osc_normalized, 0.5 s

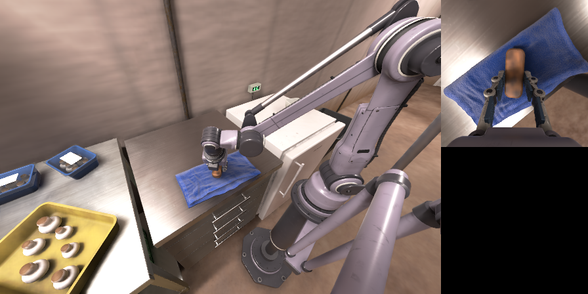R 337 166 53, 21 -29 -93, -80 -60 0, 37. Camera 59 422 521, 52 -51 -69, -70 -72 0

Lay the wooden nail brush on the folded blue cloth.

[-0.001, -0.002, -0.034, 0.000, 0.000, 0.000, 0.51]
